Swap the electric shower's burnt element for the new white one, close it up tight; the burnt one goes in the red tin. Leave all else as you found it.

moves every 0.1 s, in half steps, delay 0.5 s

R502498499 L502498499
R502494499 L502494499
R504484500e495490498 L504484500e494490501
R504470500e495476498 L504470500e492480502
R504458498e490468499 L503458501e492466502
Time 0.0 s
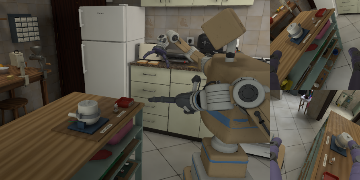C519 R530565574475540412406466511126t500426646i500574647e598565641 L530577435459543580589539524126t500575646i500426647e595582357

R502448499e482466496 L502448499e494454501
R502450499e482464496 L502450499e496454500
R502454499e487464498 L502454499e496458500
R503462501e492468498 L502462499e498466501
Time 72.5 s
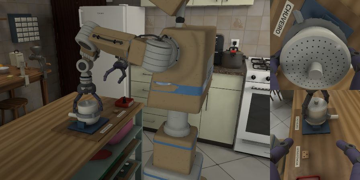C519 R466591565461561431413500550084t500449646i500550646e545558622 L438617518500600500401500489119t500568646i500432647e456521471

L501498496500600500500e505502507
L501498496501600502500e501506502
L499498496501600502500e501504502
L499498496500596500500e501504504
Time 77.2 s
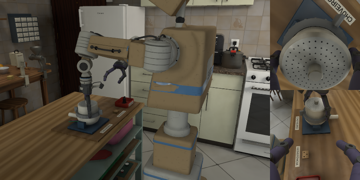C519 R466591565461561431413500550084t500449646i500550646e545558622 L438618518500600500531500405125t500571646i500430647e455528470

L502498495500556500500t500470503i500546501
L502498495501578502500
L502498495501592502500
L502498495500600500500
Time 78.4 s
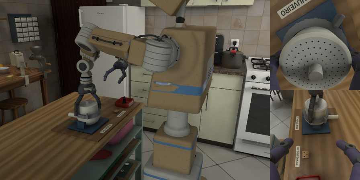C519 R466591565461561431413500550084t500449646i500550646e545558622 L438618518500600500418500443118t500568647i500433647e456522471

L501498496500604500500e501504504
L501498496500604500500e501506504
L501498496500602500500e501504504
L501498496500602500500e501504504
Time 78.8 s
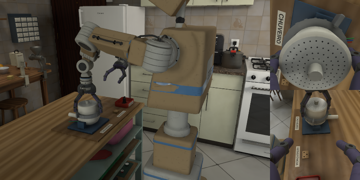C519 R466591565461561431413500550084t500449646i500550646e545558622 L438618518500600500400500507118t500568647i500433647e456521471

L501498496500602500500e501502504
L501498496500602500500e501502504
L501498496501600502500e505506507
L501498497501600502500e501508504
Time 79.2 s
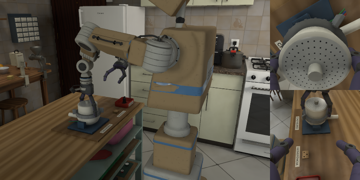C519 R466591565461561431413500550084t500449646i500550646e545558622 L438618518500600500441500581118t500568647i500433647e456521471

L501498497500592500500
L501498497500580500500e505500507
L501498497500562500500e502508506
L501498497500548500500
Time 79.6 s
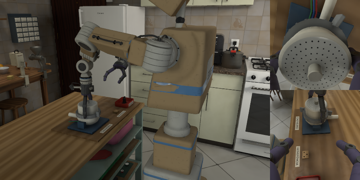C519 R466591565461561431413500550084t500449646i500550646e545558622 L438618518500600500504500600118t500568647i500433647e456521471

L501498497501542502500
L501498497501540502500
L501498497500542500500
L501498497500540500500
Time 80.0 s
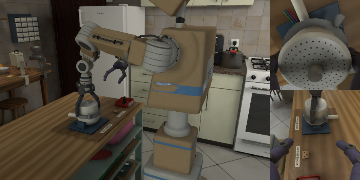C519 R466591565461561431413500549084t500449646i500550646e545558622 L438618518500600500571500570118t500568647i500433647e456521471

L501498497500536500500
L501498497500532500500
L501498497500522500500
hold
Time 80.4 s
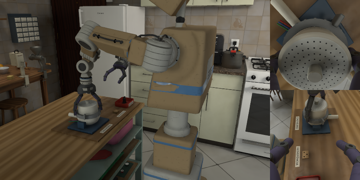C519 R466591565461561431413500550084t500449646i500550646e545558622 L438618518500600500587500549119t500569647i500433647e457520471

hold
hold
L503498497501500502500t500477504i500534503
L503498497501494502500t500493502i500511503
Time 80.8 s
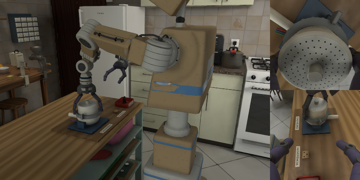C519 R466591565461561431413500550084t500449646i500550646e545558622 L438618517500600500597500525119t500569647i500433647e457519472

Lt500501500i500499500
L501496497500500500500t500503500i500497500
L501484497t500505500i500496500
L502470495t500505500i500496500
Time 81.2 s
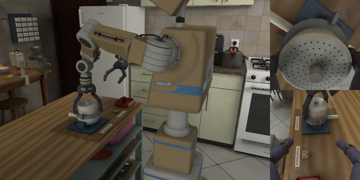C519 R466591565461561431413500550084t500449646i500550646e545558622 L438618518500600500597500524118t500569646i500433647e458519472

L502452495t500502500
L503440497500496500500
L501428497502482499500
L501424491502466499500
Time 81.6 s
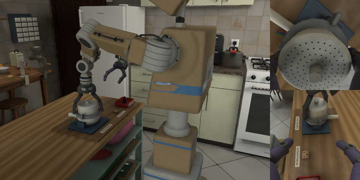C519 R466591565461561431413500550084t500449646i500550646e545558622 L438618518500600500596500527124t500571646i500430647e458519472

L499428475508456497500
L497438456518456498500
L494456434530464496500
L494470419538470495500
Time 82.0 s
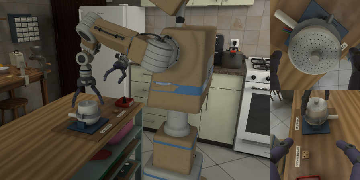C519 R466591565461561431413500549084t500449646i500550646e545558622 L438607518499600500595501530126t500575646i500426647e458512471

L494476413542472493500
L495478415542472491500
L494480417541474490500
L495482421538478488500
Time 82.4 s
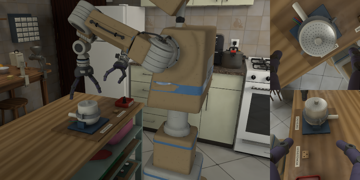C519 R466591565461561431413500549084t500449646i500550646e545558622 L437593512499599510582495557126t500575646i500426647e455503458

L496486440528484490500
L497490461519488493500
L500494481
hold
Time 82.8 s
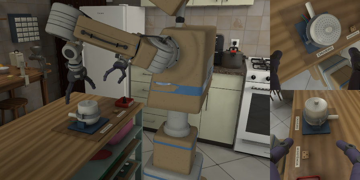C519 R466591565461561431413500550084t500449646i500550646e545558622 L436588494498591541567471568126t500575646i500426647e449506419

hold
hold
hold
L503496501
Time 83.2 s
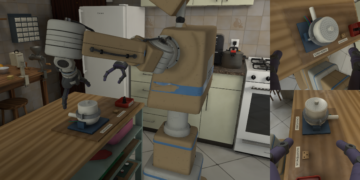C519 R466591564461562432413500550084t500449646i500550646e545558622 L434585483498582558557454568126t500575646i500426647e456515393

L503496503
hold
L503498501
hold
hold
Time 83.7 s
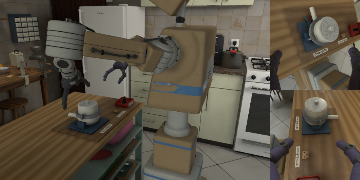C519 R466591564461562432413500549084t500449646i500550646e545558622 L434585483498582557557454568126t500575646i500426647e457516392

hold
hold
hold
hold
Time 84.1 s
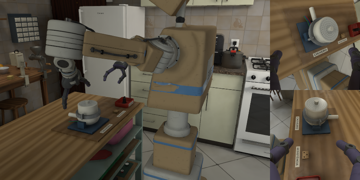C519 R466591564461562432413500550084t500449646i500550646e545558622 L434585484498582557557454568126t500575646i500426647e456516393

hold
hold
hold
hold
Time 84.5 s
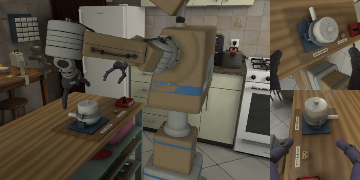C519 R466591564461562432413500550084t500449646i500550646e545558622 L434585484498582557557454568126t500575646i500426647e456516393

hold
hold
hold
hold
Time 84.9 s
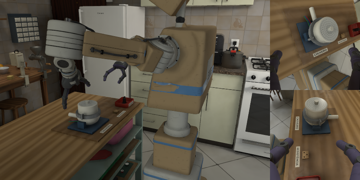C519 R466591564461562432413500550084t500449646i500550646e545558622 L434585484498582557557454568126t500575646i500426647e456516393

done
